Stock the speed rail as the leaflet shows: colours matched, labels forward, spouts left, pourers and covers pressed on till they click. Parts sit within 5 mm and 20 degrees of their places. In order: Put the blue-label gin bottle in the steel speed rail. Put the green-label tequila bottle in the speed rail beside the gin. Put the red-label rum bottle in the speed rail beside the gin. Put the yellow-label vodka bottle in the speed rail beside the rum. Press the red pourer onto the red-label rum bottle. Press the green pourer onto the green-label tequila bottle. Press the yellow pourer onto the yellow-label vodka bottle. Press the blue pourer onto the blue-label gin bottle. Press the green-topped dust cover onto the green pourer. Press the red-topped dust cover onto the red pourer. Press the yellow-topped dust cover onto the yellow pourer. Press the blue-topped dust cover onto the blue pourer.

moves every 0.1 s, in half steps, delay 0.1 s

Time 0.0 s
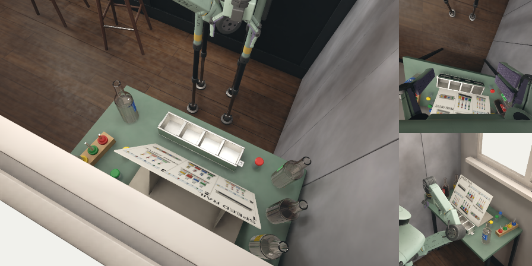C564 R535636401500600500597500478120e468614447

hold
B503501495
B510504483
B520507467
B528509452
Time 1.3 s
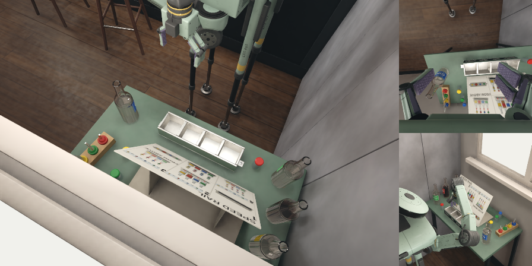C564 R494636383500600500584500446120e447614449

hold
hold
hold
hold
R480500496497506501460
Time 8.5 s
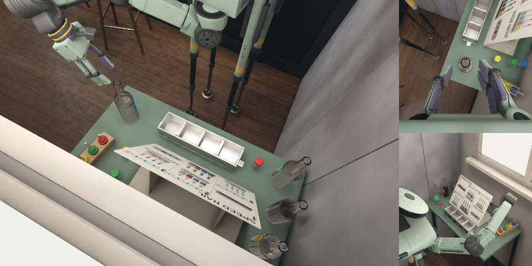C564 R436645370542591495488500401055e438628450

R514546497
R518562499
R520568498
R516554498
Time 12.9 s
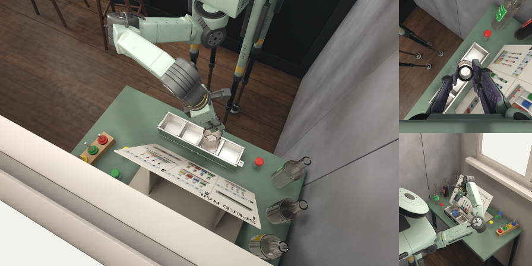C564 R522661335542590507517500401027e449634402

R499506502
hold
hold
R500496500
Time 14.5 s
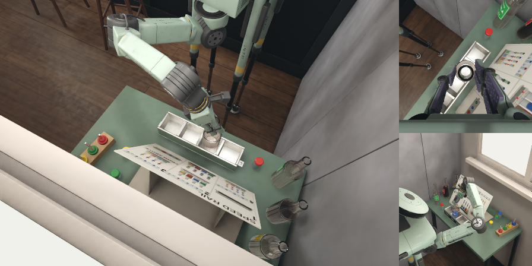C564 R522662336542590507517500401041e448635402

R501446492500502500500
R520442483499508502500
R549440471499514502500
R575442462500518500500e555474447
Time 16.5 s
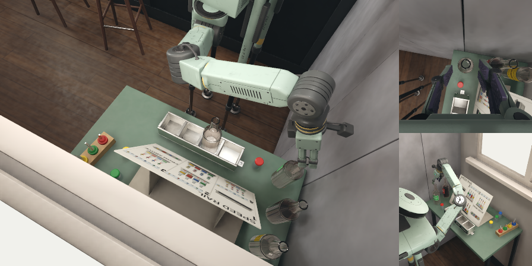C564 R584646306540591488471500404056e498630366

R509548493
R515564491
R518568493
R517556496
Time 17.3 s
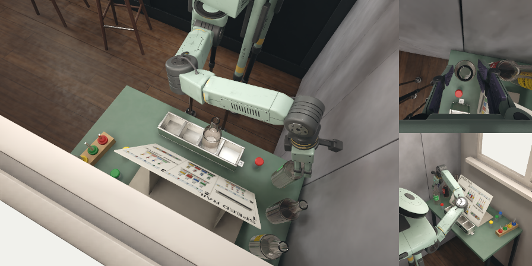C564 R589663304540591488471500404044e497638363

R498502499500500500460
hold
R500500500
hold
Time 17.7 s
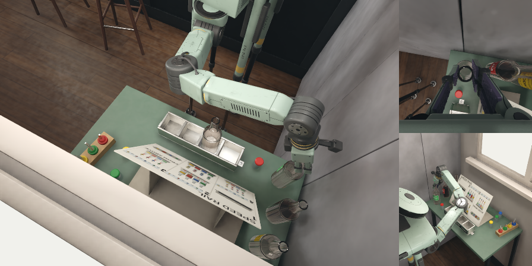C564 R589664304540591488471500404027e497638363

hold
R498476499
R493450501500502500500
R478420510498508499500
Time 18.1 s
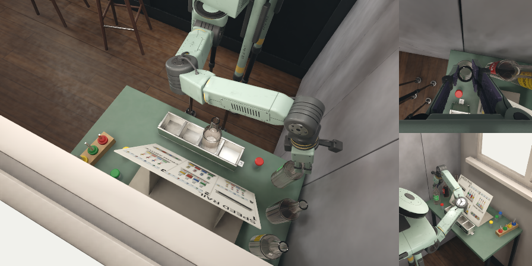C564 R589663304540591488471500404027e497638364

R455402520498516499500
R428404530499520497500e453470528
R411422545499520497500e432486532
R398452550500524500500e411492545
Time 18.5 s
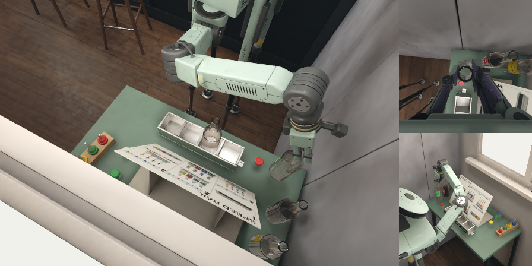C564 R580645308539591484461500408027e493630368

R392476549500526500500
R387498551500528500500
R391516551502528501500
R409526546502522501500
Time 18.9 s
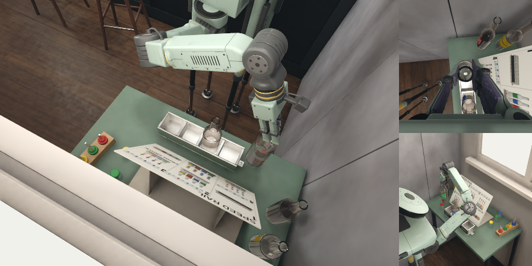C564 R556639319535590476444499417027e472629380

R433526534502516501500
R463520521502510501500
R487512510
hold
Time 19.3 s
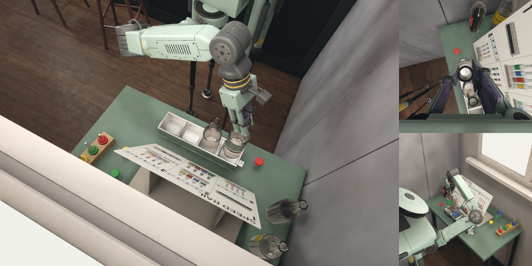C564 R541645326531591472433500426027e458632390

R498500499
hold
hold
hold
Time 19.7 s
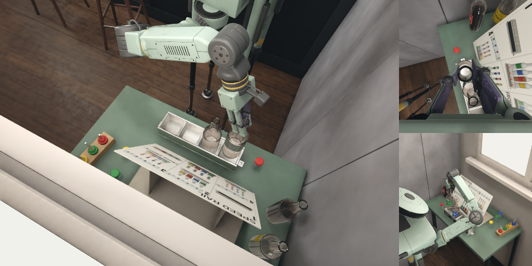C564 R541646326531591472433500426027e458633390

R501508503
R502522501
R500534500
R499540502
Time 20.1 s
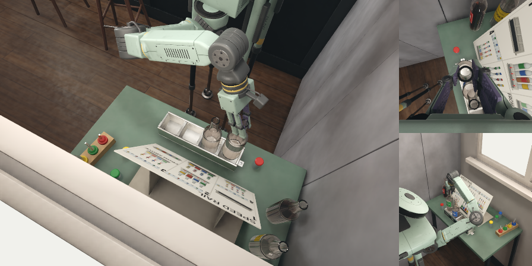C564 R541650326531591472433500426027e457634390

R499546502
R499548502
R499538502
R499522502e494520498
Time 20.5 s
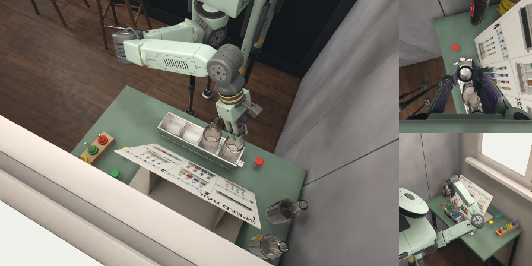C564 R541661326531591472433500426027e454640391

R499506502e497514497
R500498500e498504499
R500498500e500500500
Re499500502
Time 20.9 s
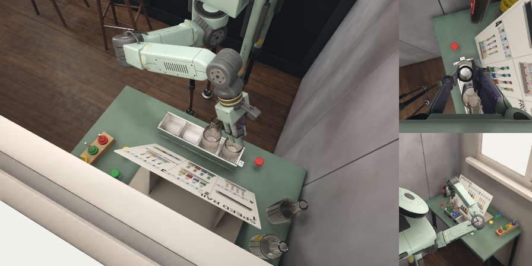C564 R541663326531591472433500426027e453642390

hold
hold
R500502500500500500512
hold
hold
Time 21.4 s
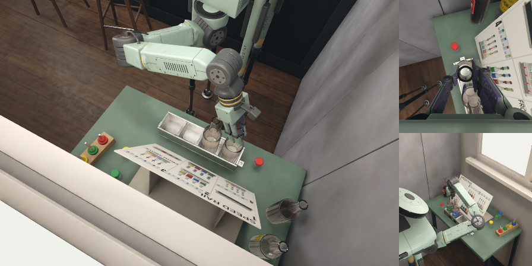C564 R541663326531591472433500425027e453642390

hold
R499496502501500498516
R496480505
R493460506500502500500
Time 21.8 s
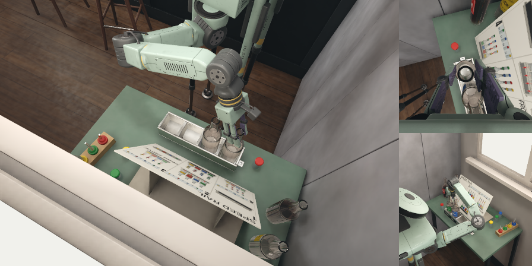C564 R541663326532591472433500425042e453642390

R498442499498504499500
R510436487497508497500
R532436461493514495500
R552438440491520492500
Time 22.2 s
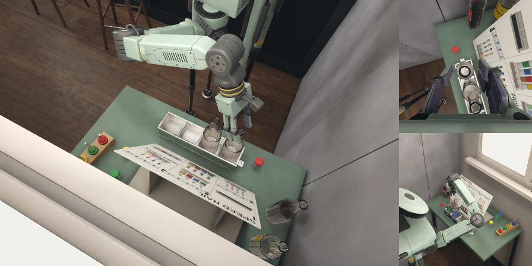C564 R541651326532590470431500428055e455636391

R566448422491524492500e569478445
R575464410490526493500e580490434
R579482403490526493500e588504431
R579494401489526495500e591508439
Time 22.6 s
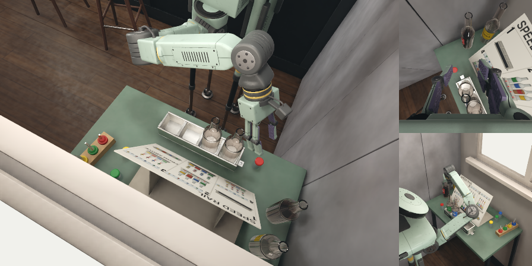C564 R554640310531586460420501440055e470630380

R576510404491526496500e593502451
R571520411493522497500
R558528425494518498500
R540534443496512500500
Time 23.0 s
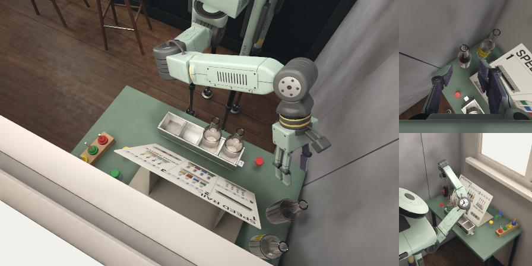C564 R571641289525583450410501456055e491630368

R520526467496506500500
R508516486
R502510494
hold
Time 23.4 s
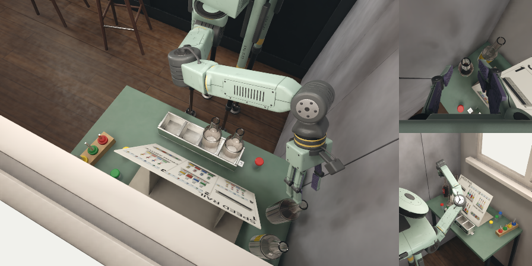C564 R577646281522582448408500461055e499632365

hold
hold
R502522490
R507544479
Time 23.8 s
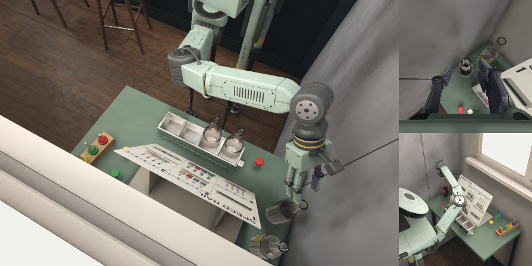C564 R577647281522582447408500461055e499632365

R510560472
R513566471
R510554476
R506534485500500500460
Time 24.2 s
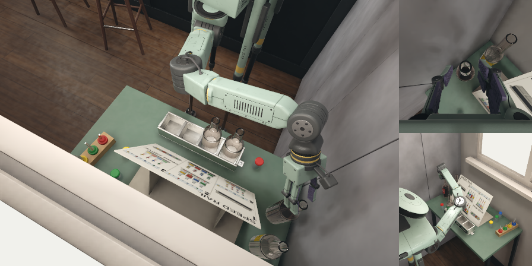C564 R579660275522582448408500461055e501639362

R503518493500500500460
R502508496500500500460
R501502498500500500460
R500500500500500500460
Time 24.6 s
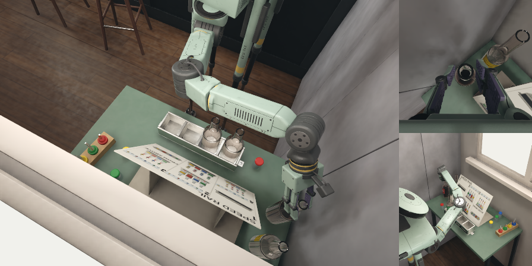C564 R580664273522582448408500461036e501641362

hold
hold
R501478503
R498452504500498500500
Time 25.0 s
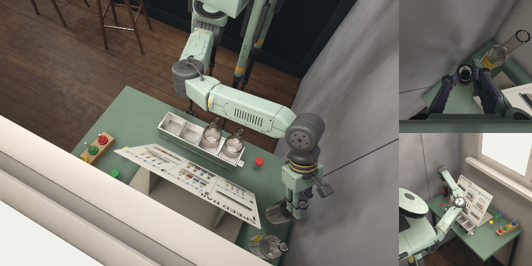C564 R580664273522582448408500461028e501641362

R494420515498490499500
R484402532498482499500
R463404551498474499500
R446408564498468499500
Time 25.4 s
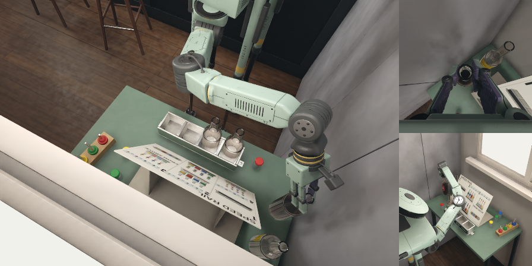C564 R578650276526582450411500455027e501635364

R428414567498470499500e431486529
R420418566500474500500
R410428562500480500500
R404436557500484500500
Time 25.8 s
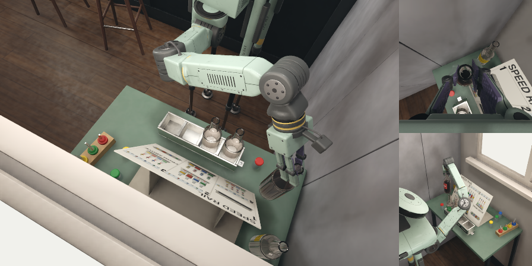C564 R564632290536582456423500436027e487631370

R397448554500484500500
R388462552500486500500
R383478550498488499500
R383488550500488500500e430528542
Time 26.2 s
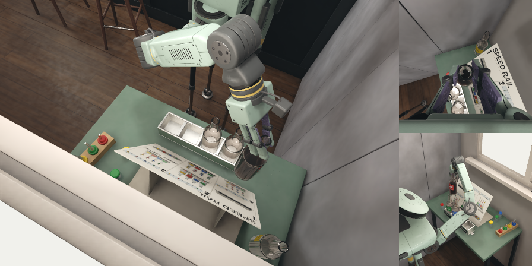C564 R542621302541582461431500428027e472629379

R379500553500488500500
R386512553501488498500
R388524559500490500500e427532569
R403530565502492501500e432528577
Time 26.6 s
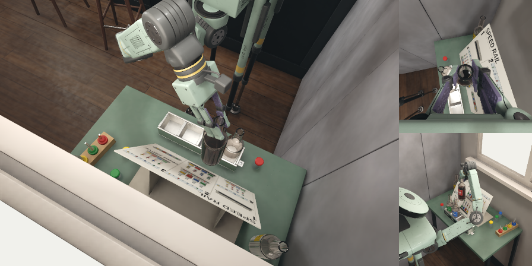C564 R516621313545582464437500422027e456636389

R423538574502494501500e435528585
R454544576e441530586
R486556583e448542580
R510560587502502501500
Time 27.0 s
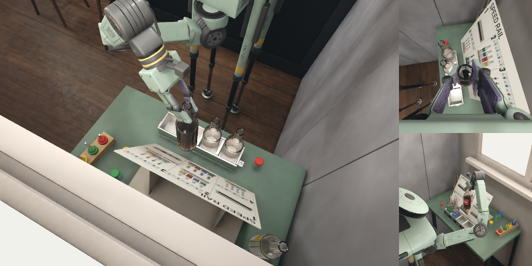C564 R499632330546582465441499420027e439646411

R522558575503504499500
R522546551
R515530526
R507514509
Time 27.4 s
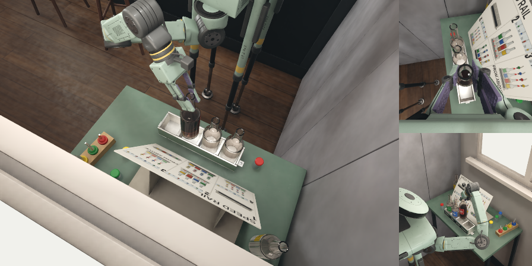C564 R503643344546582465439500421027e435653419

R501504503500502500500
hold
hold
hold
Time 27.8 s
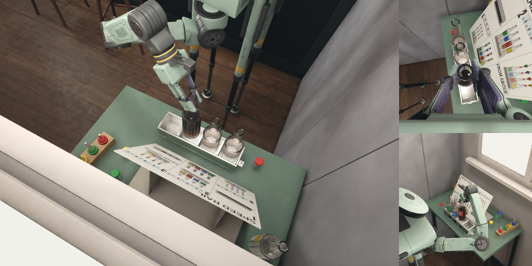C564 R504646345545582465439500421027e434655420

R500508500
R499522502
R499536502
R499542502
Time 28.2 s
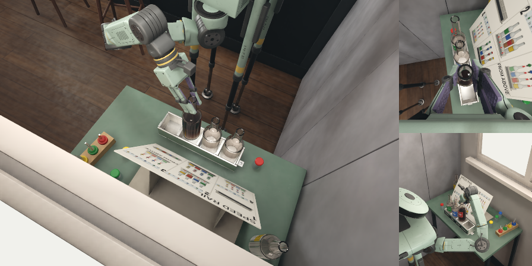C564 R504651345545582464439500421027e434658422

R499548502
R499548502
R499538502
R499522502
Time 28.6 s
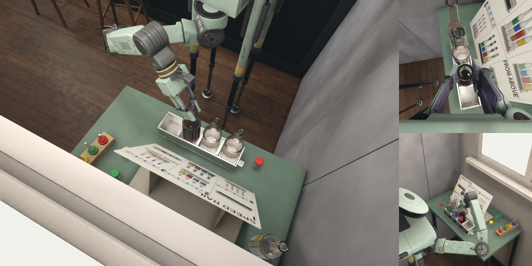C564 R504662345545582465439500421027e433666424

R499508502
hold
hold
R500496500
hold
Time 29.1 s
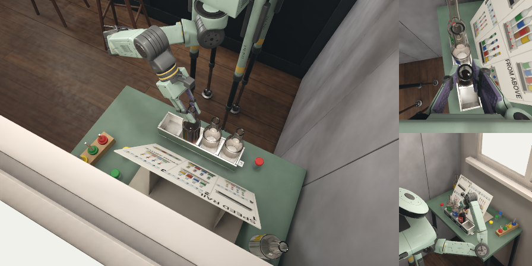C564 R504663345546582465439500421027e433667424

hold
R499496502
R500500500498500499512
R500500500
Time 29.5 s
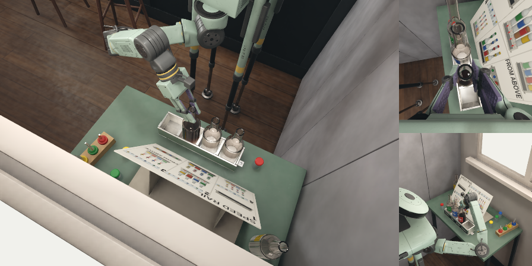C564 R504663345545582465439500421027e433666424

hold
hold
R499500502502500501516
R494486504
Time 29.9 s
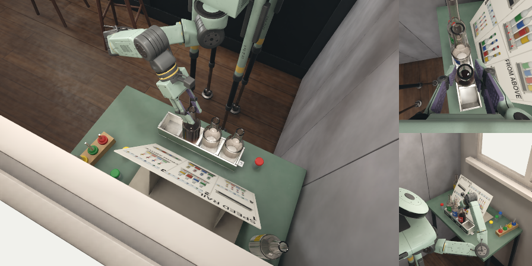C564 R504663345546582464439500421040e433667424

R488468508
R493450506500502500500
R504440495500508500500
R528434475500516500500
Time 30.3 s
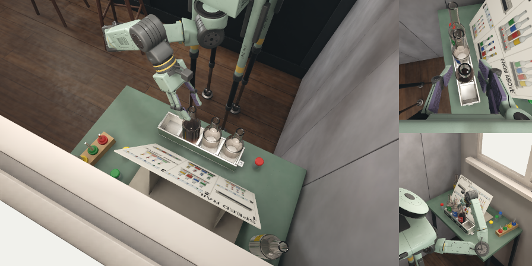C564 R503655346545582464438500422056e433662424

R550430454500524500500
R565440434502528501500
R569454421500530500500
R572468407498532499500
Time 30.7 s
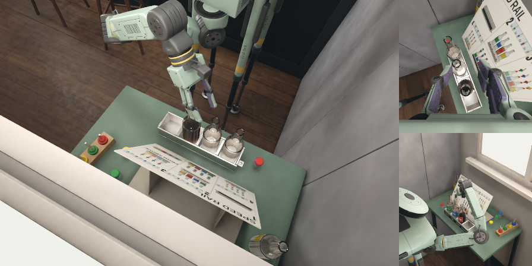C564 R516640332536583457422500437056e441639412

R570482402498530499500
R567488400498530499500e569462416
R566492398497530501500e576490400
R566496396497532501500e586496400
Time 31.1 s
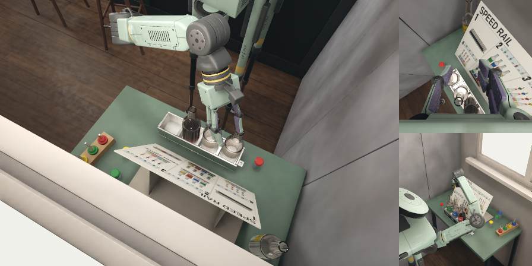C564 R529636313527583451412501453056e452630399

R567496394496534498500e599500401
R568498397496534498500e603498416
R566502396497536501500e614494427
R566506396497536501500e625500432
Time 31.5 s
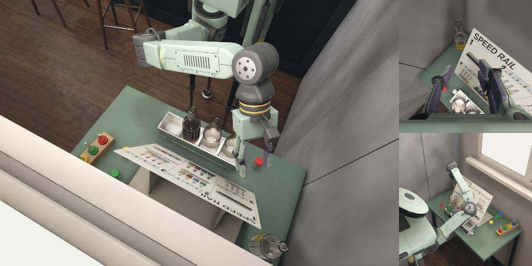C564 R544635290514583445403501476056e473629378

R566514396497534501500e631502443
R559524399497532501500e632502456
R551530407497530501500
R542536418497524501500
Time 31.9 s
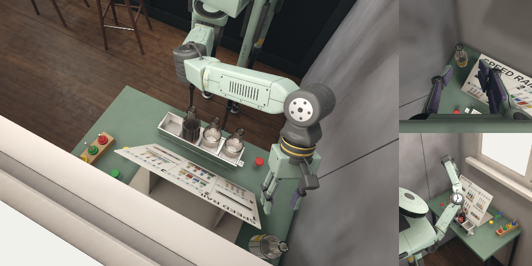C564 R559639266498583444400500504056e510629364

R530542435496516500500
R516536457496510500500
R505524478
R499514491
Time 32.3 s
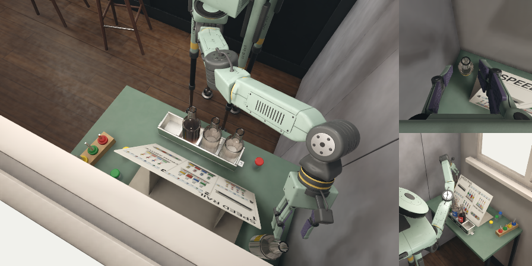C564 R564646257494582444401501512056e525631363

R498508495499500502500
hold
hold
hold
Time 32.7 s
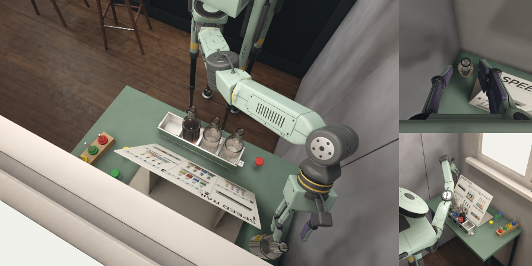C564 R563647256493582443401500512056e526632363

R498504499
R499522491
R498542480
R497558471
